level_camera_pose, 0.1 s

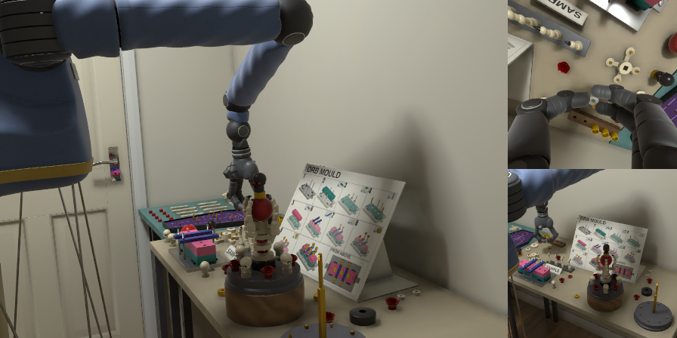R -36 394 1704, 7 99 9, -71 -1 70, 4, tips 0 -15 159, 15 7 159, -15 16 161. Base. Camera 505, -1 15 99, 100 5 0
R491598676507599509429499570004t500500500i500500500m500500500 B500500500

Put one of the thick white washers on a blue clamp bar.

R483597665506599508424499565000t500503498m500495498
